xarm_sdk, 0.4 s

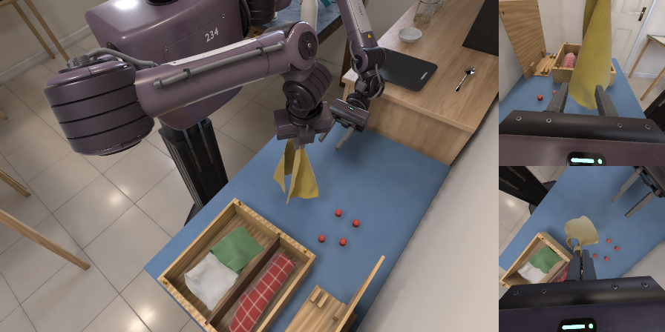R 360 67 352, -16 13 -98, 59 80 1, 2. L 353 217 222, 9 -95 -30, -100 -10 -1, 45. Base. Camera 651 -292 901, -48 34 -80, 69 72 -10
right.set_servo_cartesian([360.3, 66.9, 352.1, 179.7, -12.0, 143.6])
right.set_gripper_position(14)
left.set_servo_cartesian([353.3, 216.6, 221.5, -178.7, -72.7, -85.7])
left.set_gripper_position(344)
base.move(0.0, 0.0, 0.0)

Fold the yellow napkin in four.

right.set_servo_cartesian([360.7, 67.4, 352.2, 179.9, -12.1, 159.6])
right.set_gripper_position(0)
left.set_servo_cartesian([353.3, 216.9, 225.8, -178.4, -73.5, -86.0])
